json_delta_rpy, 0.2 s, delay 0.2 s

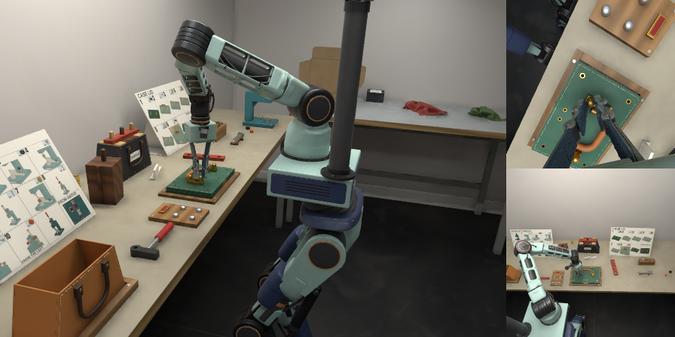R 417 -112 77, 0 0 -100, 68 74 0, 17. Base. Camera -178 1207 638, 27 -90 -35, -95 -30 4

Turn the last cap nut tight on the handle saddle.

{"arm": {"rotation": {"roll": 0.1, "pitch": 0.1, "yaw": 0.4}, "grip": 0.23}}
